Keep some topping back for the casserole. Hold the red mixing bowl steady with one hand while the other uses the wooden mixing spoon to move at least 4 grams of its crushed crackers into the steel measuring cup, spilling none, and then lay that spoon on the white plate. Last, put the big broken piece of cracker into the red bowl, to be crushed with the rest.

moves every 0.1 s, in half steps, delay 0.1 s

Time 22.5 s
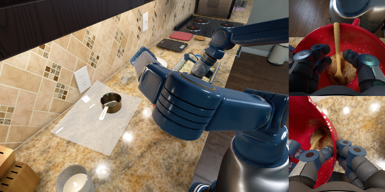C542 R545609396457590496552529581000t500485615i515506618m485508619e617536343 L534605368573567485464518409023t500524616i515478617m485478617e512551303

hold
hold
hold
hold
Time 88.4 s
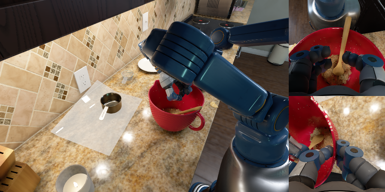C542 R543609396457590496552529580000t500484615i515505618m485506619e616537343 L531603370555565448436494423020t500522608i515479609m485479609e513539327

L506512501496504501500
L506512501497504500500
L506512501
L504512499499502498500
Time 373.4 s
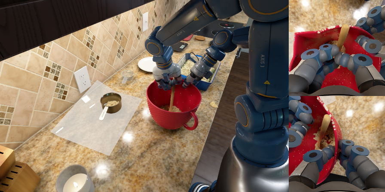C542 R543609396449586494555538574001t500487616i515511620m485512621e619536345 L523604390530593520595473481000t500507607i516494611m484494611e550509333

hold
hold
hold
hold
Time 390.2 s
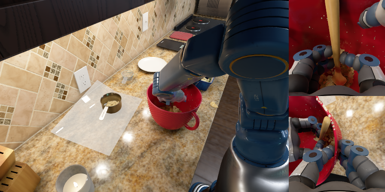C542 R543609396449586494555538574001t500487616i515511620m485511620e619536345 L527621385531577556593486467009t500516607i515484609m485485609e534523307

hold
hold
hold
hold
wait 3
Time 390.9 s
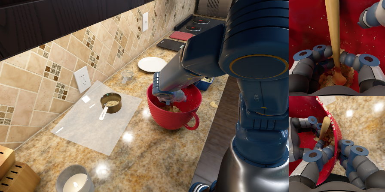C542 R543609396449586494555538574001t500487616i515511620m485511620e619536345 L527621385531577556593486467009t500516607i515484609m485485609e534523307

hold
hold
hold
hold
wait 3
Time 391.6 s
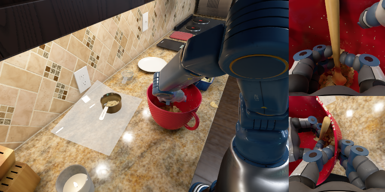C542 R543609396449586494555538574001t500487616i515511620m485511620e619536345 L527621385531577556593486467009t500516607i515484609m485485609e534523307

hold
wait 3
L501484504506498498500
L501470512512496499500
L500470513518494496500
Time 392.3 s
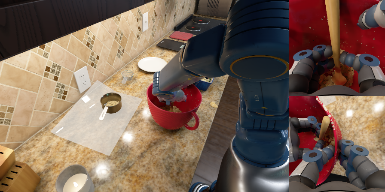C542 R543609396449586494555538574001t500487616i515511620m485511620e619536345 L527619385531576557594486468009t500516607i515484609m485485609e535523306

L500476513522492496500
L498478514528488496500
L498480517529488495500
L498486514528488496500
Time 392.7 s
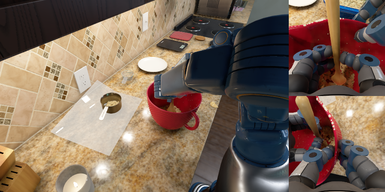C542 R543609396449586494555538574001t500487616i515511620m485511620e619536345 L527614388529565571595489472009t500516607i515484609m485485609e534529294

L498494514523490497500
L497502510516494498500
L498510507512496499500
hold
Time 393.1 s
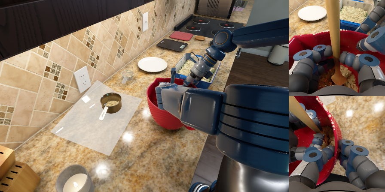C542 R543609396449586494555538574001t500487616i515511620m485511620e619536345 L526612391525551583597491477009t500516607i515484609m485485609e530542284

L501502502
hold
hold
hold
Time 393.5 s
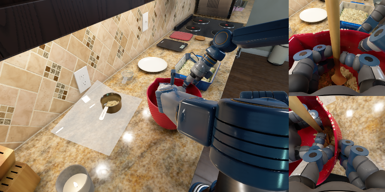C542 R543609396449586494555538574001t500487616i515511620m485511620e619536345 L526613392524548584597491477009t500516607i515484609m485485609e529546282

hold
hold
L501504502498494504500t500499499i500501499m500502499
L502506503496490505500t500499500m500501500
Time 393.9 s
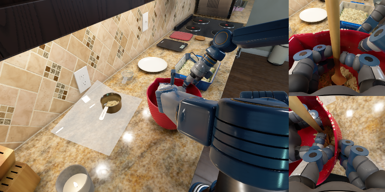C542 R543609396449586494555538574001t500487616i515511620m485511620e619536345 L526613392524548584597491477009t500516607i515484609m485485609e529545282

L501504502498494504500t500501500i500499500m500499500
Lt500501500i500499500m500498500
L500500500t500502500i500498500m500498500
Lt500503500i500497500m500497500
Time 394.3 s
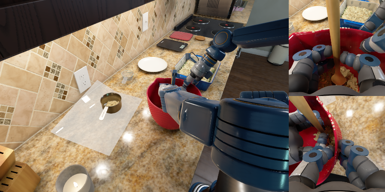C542 R543609396449586494555538574001t500487616i515511620m485511620e619536345 L526614392519550584598494482011t500517607i515483609m485484610e530545282

hold
Lm500497500
Lt500502500m500498500
Li500499500
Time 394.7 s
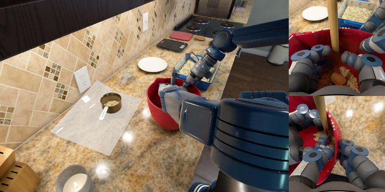C542 R543609396449586494555538574001t500487616i515511620m485511620e619536345 L526614392519550584598494482016t500520607i515481609m485481609e530545282

hold
hold
hold
hold
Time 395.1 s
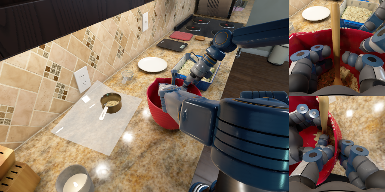C542 R543609396449586494555538574001t500487616i515511620m485511620e619536345 L526614392519550584598494482019t500521607i515480609m485480609e530545282

hold
hold
hold
hold
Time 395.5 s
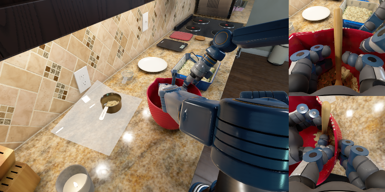C542 R543609396449586494555538574001t500487616i515511620m485511620e619536345 L526614392519550584598494482019t500521608i515480609m485480609e530545282

hold
hold
hold
hold
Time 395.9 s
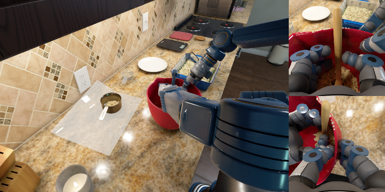C542 R543609396449586494555538574001t500487616i515511620m485511620e619536345 L526614392519550584598494482019t500521608i515480609m485480609e530545282

hold
hold
hold
hold
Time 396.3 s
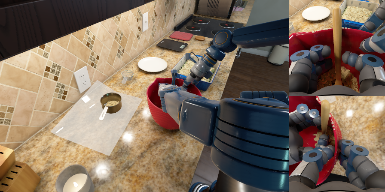C542 R543609396449586494555538574001t500487616i515511620m485511620e619536345 L526614392519550584598494482019t500521608i515480609m485480609e530545282

hold
hold
hold
hold
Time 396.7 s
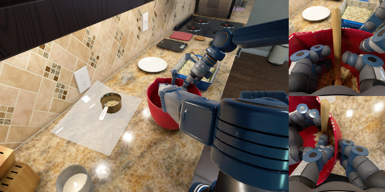C542 R543609396449586494555538574001t500487616i515511620m485511620e619536345 L526614392519550584598494482019t500521608i515480609m485480609e530545282

hold
hold
hold
hold
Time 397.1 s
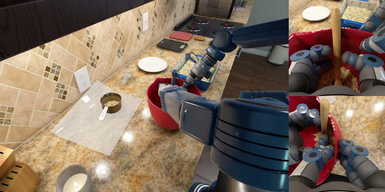C542 R543609396449586494555538574001t500487616i515511620m485511620e619536345 L526614392519550584598494482019t500521608i515480609m485480609e530545282

hold
hold
hold
hold
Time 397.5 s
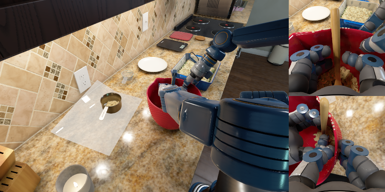C542 R543609396449586494555538574001t500487616i515511620m485511620e619536345 L526614392519550584598494482019t500521608i515480609m485480609e530545282

hold
hold
hold
hold
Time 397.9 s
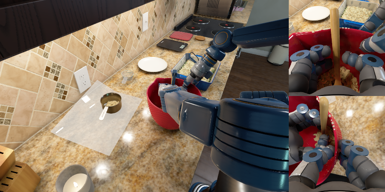C542 R543609396449586494555538574001t500487616i515511620m485511620e619536345 L526614392519550584598494482019t500521608i515480609m485480609e530545282

hold
hold
hold
Rt500504498i499497498m499495498
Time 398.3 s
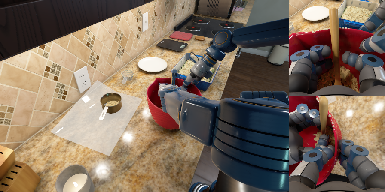C542 R543609396449586494555538574001t500487616i515511620m485511620e619536345 L526614392519550584598494482019t500521608i515480609m485480609e530545282

hold
hold
hold
hold
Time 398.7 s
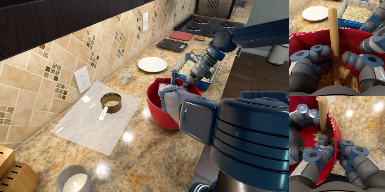C542 R543609396449586494555538574001t500487617i515510619m484511620e619536345 L526614392519550584598494482019t500521608i515480609m485480609e530545282

hold
hold
hold
hold
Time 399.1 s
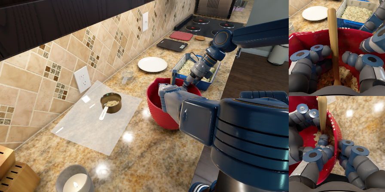C542 R543609396449586494555538574001t500487617i515510619m484511620e619536345 L526614392519550584598494482019t500521608i515480609m485480609e530545282

hold
hold
hold
hold
